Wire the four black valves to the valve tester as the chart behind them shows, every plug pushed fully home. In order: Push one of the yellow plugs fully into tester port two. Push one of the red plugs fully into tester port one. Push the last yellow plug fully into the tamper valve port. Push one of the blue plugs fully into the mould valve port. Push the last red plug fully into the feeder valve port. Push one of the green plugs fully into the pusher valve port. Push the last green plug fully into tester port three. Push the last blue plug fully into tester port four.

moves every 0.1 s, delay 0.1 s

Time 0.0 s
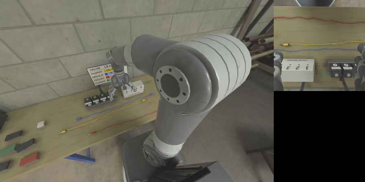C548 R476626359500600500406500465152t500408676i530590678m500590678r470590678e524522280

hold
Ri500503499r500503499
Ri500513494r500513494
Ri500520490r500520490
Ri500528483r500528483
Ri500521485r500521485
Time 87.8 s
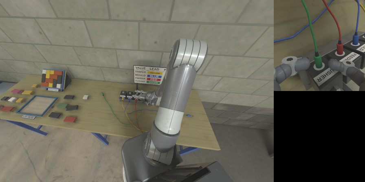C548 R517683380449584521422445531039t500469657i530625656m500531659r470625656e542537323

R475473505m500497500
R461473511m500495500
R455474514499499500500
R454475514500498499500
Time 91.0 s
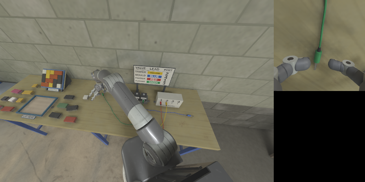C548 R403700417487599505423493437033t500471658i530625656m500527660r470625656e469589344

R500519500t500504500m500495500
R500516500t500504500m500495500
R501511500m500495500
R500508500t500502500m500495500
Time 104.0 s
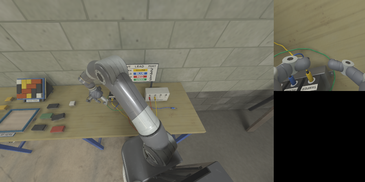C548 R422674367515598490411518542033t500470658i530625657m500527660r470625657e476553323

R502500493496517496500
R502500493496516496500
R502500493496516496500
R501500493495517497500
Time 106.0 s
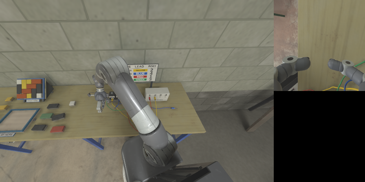C548 R425679353495586450493550586033t500470658i530625657m500527660r470625657e477557329

R500522500
R499518500500500500500
R497514501
R495511503
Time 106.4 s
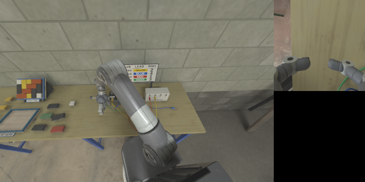C548 R425688352495586449493550586033t500470658i530625657m500527660r470625657e475562332

R489505506500501501500
R485501508
R484499511500501502500
R485499513500501503500
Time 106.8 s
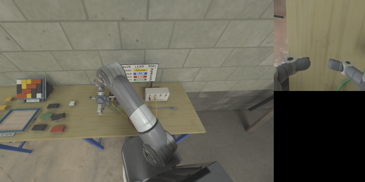C548 R419690355494586449493550586033t500470658i530625657m500527660r470625657e473567334

R485499513500502503500
R483499511500502503500
R480500508500503503500
R478500506500503503500
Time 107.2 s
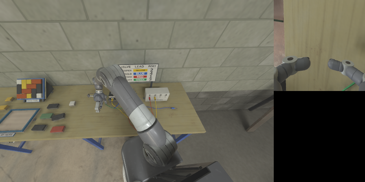C548 R412689361489585449493550586033t500470658i530625657m500527660r470625657e472572337

R477499504500503503500
R477499504500503503500
R477499504500503503500r500500499
R477499504501503503500
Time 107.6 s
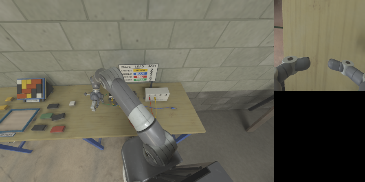C548 R402689363484585450496551586033t500470658i530625657m500527660r470624657e469576337

R481500504501503503500r500501498
R485500503
R491500502500501502500r500504495
R496500500r500504494
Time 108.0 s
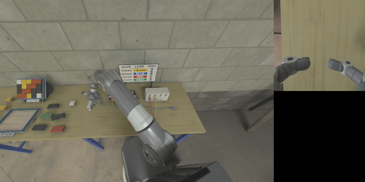C548 R394689364480585451498550587033t500470658i530625657m500527660r470620661e467579337

Rr500505494
Rr500506493
Rr500507491
Rr500509490
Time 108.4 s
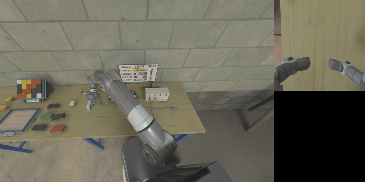C548 R394689364479585451498549587033t500470658i530625657m500527660r470620661e467578337

R499501500r500510488
R494501500r500512486
R487500499500501502500r500512485
R479500497500502503500r500511485
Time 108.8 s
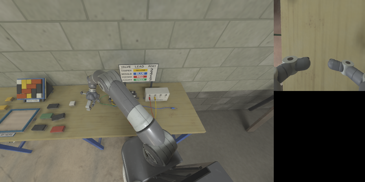C548 R391689364478585452498549587033t500470658i530625657m500527660r470628654e466580337

R472500497500503503500r500509487
R469500496500504503500r500501498
R469499495501504503500r500494506
R470499492501504503500r500493507
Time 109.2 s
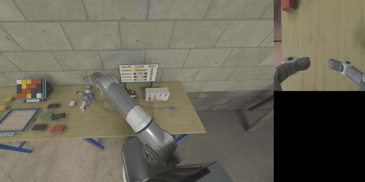C548 R378689362472584453501549587033t500470658i530625657m500527660r470628654e462584336

R470500491501504503500
R471500490501504503500
R473499488501504503500
R475499487501504502500
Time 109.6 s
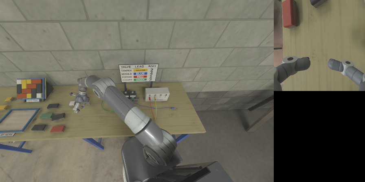C548 R365689358466583456504548588033t500470658i530625657m500527660r470621660e458588333

R476501486501503501500
R476501486501503501500r500503497
R476500485501503502500
R488496491501501500500
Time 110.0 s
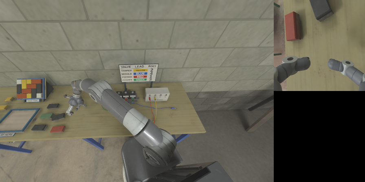C548 R354689351463583458507547588033t500470658i530625657m500527660r470621661e453590328

R503493498501498498500r500503497
R512488502503495496500
R515484499505493493500r500503497
R515480495508491491500r500503497
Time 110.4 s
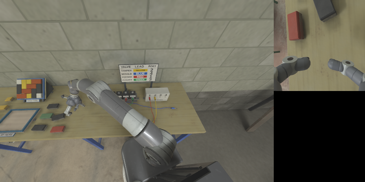C548 R358684351471587460505543590033t500470658i530625657m500527660r470619662e453587325

R515480493510490490500r500503497
R512483495508491492500r500503497
R509488497506494494500r500507494
R505494499503497496500
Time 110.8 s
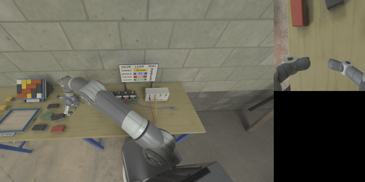C548 R363678349485594469498531595033t500470658i530625657m500527660r470618663e451580319

R502497499r500508493
Rr500503497
hold
hold
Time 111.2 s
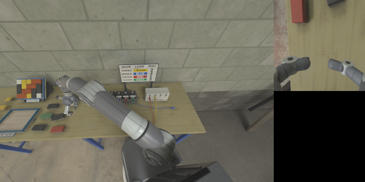C548 R364677349487594469497531595033t500470658i530625657m500527660r470624657e451580318

R503500503501499499500
R507501509503497499500
R513502519505496498500
R521503530507494496500
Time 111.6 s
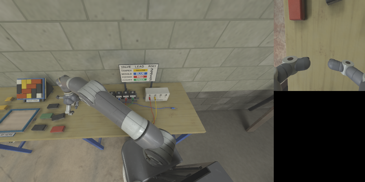C548 R367677353490596473494527596033t500470658i530625657m500527660r470625657e451580319

R525504537507493495500
R527505539508494496500
R528505539508494496500
R529504540508494496500
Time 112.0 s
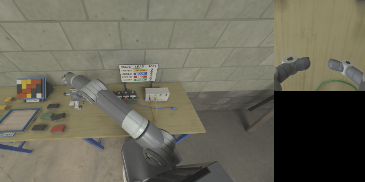C548 R379679370498599483486516598033t500470658i530625657m500527660r470625657e453581322

R528505540507495496500
R528505540507495496500
R528505539508495497500
R528505539509495497500
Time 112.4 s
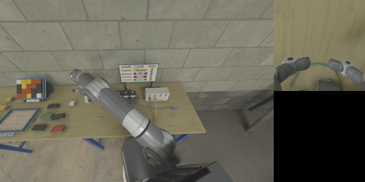C548 R391682388504600494479506598033t500470658i530625657m500527660r470625657e456582327

R527505538509494497500
R525504536509494497500
R520503528508496497500
R514502519506497498500
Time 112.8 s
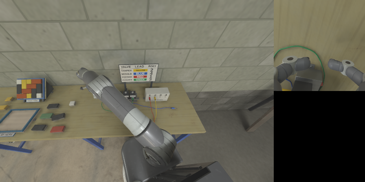C548 R402684403508599507471496596033t500470658i530625657m500527660r470625657e458581329

R507501510504498499500
hold
hold
R502504498500499500500
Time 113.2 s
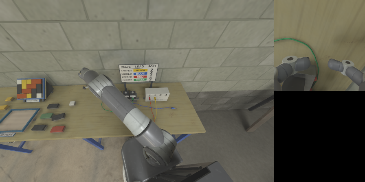C548 R404684406509599511469493595033t500470658i530625657m500527660r470625657e458580329

R506510498499498501500
R510518498499498502500
R513523498499497502500
R514525498499496502500
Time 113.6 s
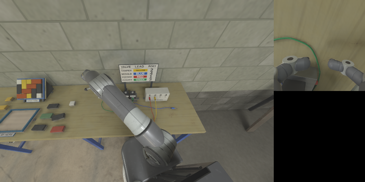C548 R408691405507599510466493594033t500470658i530625657m500527660r470625657e460579330

R514524498500496502500
R512519498500497502500
R508513498
R504506499500499501500
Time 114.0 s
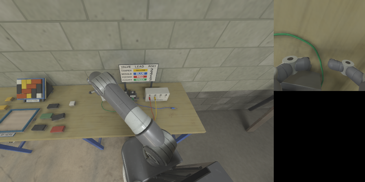C548 R412700404504599510462493592033t500470658i530625657m500527660r470625657e462579332

hold
hold
R500506500t500504500m500496500
R500513501t500505500m500495500
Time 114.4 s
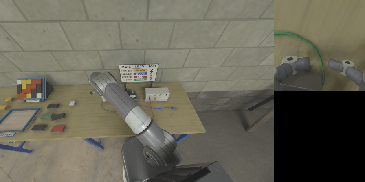C548 R413701404503599510462492592032t500471658i530625657m500526660r470625657e462579333

R500516501m500495500
R500514501500499500500t500504500m500495500
R500510500t500503500m500495500
R500508500500500500500m500495500
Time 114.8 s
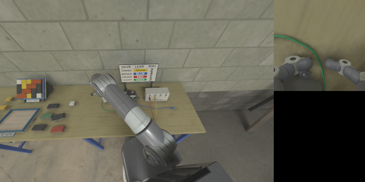C548 R412706405503600509461493592021t500476657i530625657m500520660r470625657e461582334

Rt500502501m500495500
Rm500495500
Rt500502502m500495500
Rt500503502m500495500
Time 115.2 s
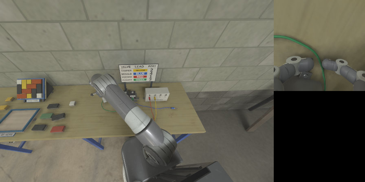C548 R412706405503600509461493592013t500478656i530625657m500514660r470625657e461583335

Rt500503502m500495500
Rt500503502m500495500
Rt500503502m500496501
Rt500503502m500496501
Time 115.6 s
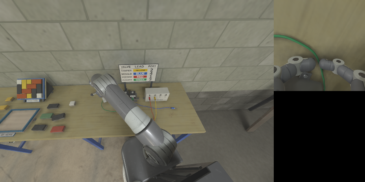C548 R412706405503600509461493592004t500481656i530625657m500508660r470625657e461583334

Rt500503502m500496501
Rt500503502m500495501
R501503501t500504501
R501500501t500504501m500497500
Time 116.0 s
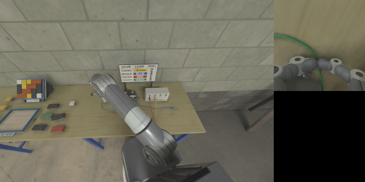C548 R412706405503600509461493592000t500484657i530625657m500505661r470625657e461583334

R501496500t500500501m500499499
R501492500t500506497i500498502m500489493r500496503
R500488500t500512493i500495505m500479485r500493506
R500487500t500517489i500492507m500473479r500493506
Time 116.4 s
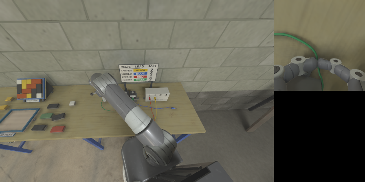C548 R413703405503600509461493592000t500485658i530623659m500504661r470621659e462580333

R500492500i500492507r500492506
R500497500i500492506r500492506
Rt500517489i500492506r500492506
Ri500493505r500492505
